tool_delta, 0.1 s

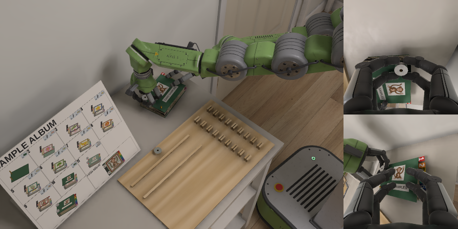R -10 1165 1030, -84 54 -11, 28 60 75, 22, tips 18 -19 147, 18 19 146, -18 19 146, -18 -19 146. L -113 1200 954, 1 100 -1, -80 1 59, 5, tips 19 12 130, 18 -9 129, -18 -10 129, -18 9 129. Base. Camera 1236, -1 80 59, 100 1 0

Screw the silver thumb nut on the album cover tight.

R495506502500499500499t500500500i500500500m500518504r500500500 L500501500500500499512t500505500i500494501m500494501r500507501 B500500500
